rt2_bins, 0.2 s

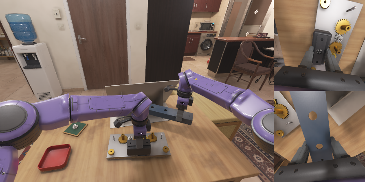R 643 -227 122, 0 0 -100, 93 -37 0, 62. L 499 -8 87, 1 0 -100, 100 5 1, 36. Base. Camera 126 0 568, 86 0 -50, 0 -100 0

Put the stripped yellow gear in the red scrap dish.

0 128 128 128 128 128 128 115 141 121 135 128 127 128 169 128 128 128
